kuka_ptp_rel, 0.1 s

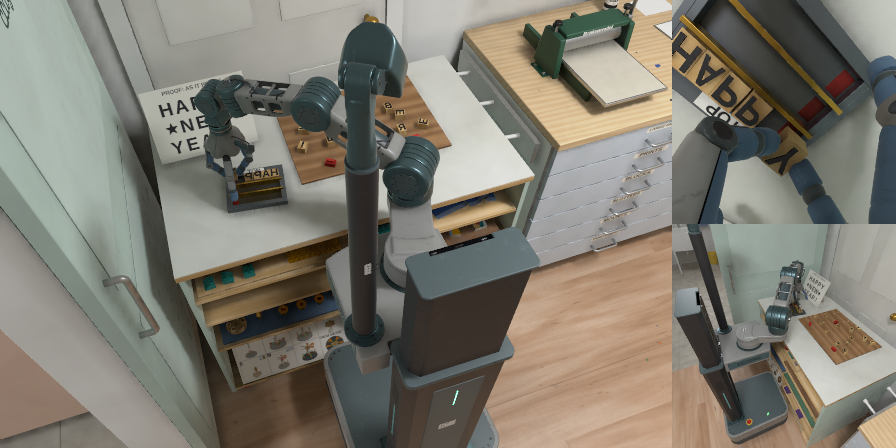R joints 18 -69 53 55 0 72 -31, 541 352 59, 0 0 -100, 13 99 0, 18, tips 0 -18 156, 97 0 156, 0 19 157, -98 0 155. Torso joints 582. Base. Camera -624 350 1206, 60 -15 -78, -30 -95 -5

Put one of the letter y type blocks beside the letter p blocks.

PTP_REL {A1 -0.02, A2 0.11, A3 0.22, A4 -0.01, A5 0.00, A6 -0.21, A7 -0.09}
GRIP(3.5)
